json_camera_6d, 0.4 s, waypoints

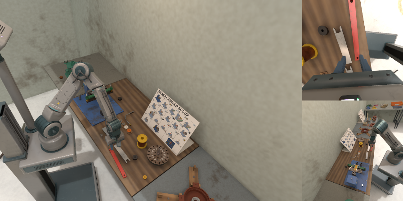R -237 306 1289, -9 72 68, -87 28 -41, 40. Base. Camera 2033, 9 -73 -68
{"arm": {"position": [-0.237, 0.306, 1.289], "rotation": [0.486, 0.630, -0.605, -0.869, 0.278, -0.409], "gripper": 0.040}, "base": [0.000, 0.000, 0.000]}

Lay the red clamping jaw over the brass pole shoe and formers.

{"arm": {"position": [-0.226, 0.368, 1.270], "rotation": [0.514, 0.616, -0.597, -0.853, 0.293, -0.432], "gripper": 0.040}, "base": [0.000, 0.000, 0.000]}
